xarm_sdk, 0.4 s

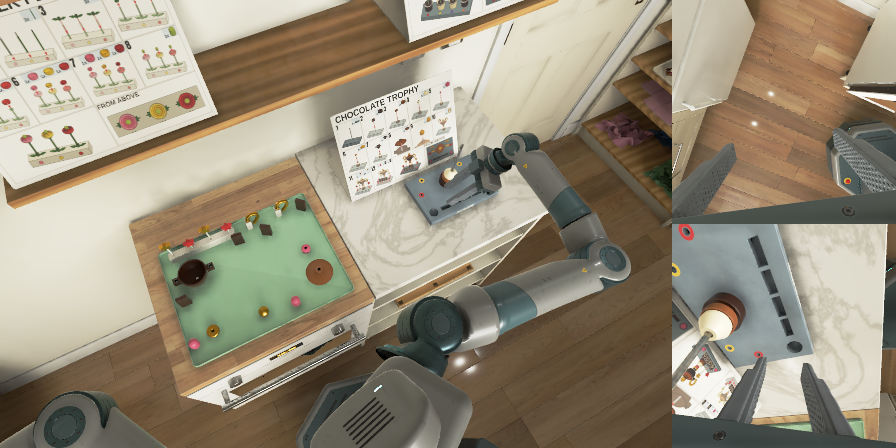R 178 -723 983, 41 25 -88, -53 85 -1, 46. L 559 554 1071, 0 0 -100, 0 -100 0, 128. Base. Camera 119 8 2063, 25 -38 -89, -85 -52 -2
right.set_servo_cartesian([178.1, -723.2, 982.8, -179.4, 28.6, -147.9])
right.set_gripper_position(302)
left.set_servo_cartesian([559.5, 554.2, 1071.1, -179.9, 0.1, 0.0])
left.set_gripper_position(850)
base.move(0.0, 0.0, 0.0)

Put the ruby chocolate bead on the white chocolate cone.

right.set_servo_cartesian([251.0, -635.3, 971.7, -179.6, 27.4, -142.4])
left.set_servo_cartesian([559.7, 553.6, 1071.4, -180.0, 0.1, 0.0])
base.move(0.1, 0.0, 0.0)
